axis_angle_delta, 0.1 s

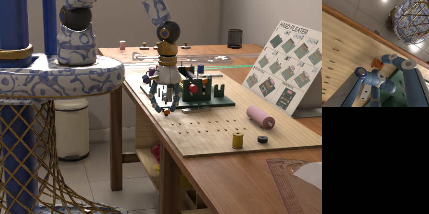R 379 -257 833, 0 2 -100, -21 98 2, 35, tips 0 28 102, 21 12 146, -21 11 146. Base. Camera 325 -1908 1338, 2 96 -29, 100 -2 2

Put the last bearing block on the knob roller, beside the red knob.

position: 0.0 0.0 0.9; gripper: 3.5; thumb: 0.0 0.0 0.0; index: 0.0 0.0 0.0; middle: 0.0 0.0 0.0
